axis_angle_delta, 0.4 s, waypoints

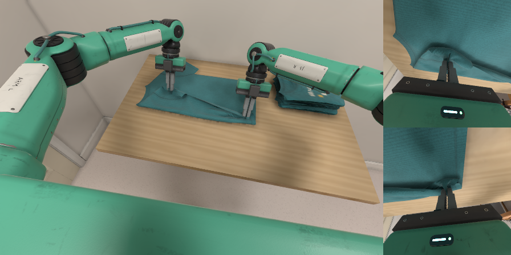R 580 -129 35, -49 2 -87, -4 -100 0, 4. L 664 185 45, -42 1 -91, -5 -100 1, 4. Base. Camera 128 11 559, 56 9 -83, 15 -99 0

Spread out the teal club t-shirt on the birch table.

right position: 0.0 0.0 -0.2; rotation: -0.14 0.99 0.00 0.6; gripper: 0.7
left position: 0.0 -0.1 -0.5; rotation: -0.14 0.99 0.00 0.6; gripper: 0.0
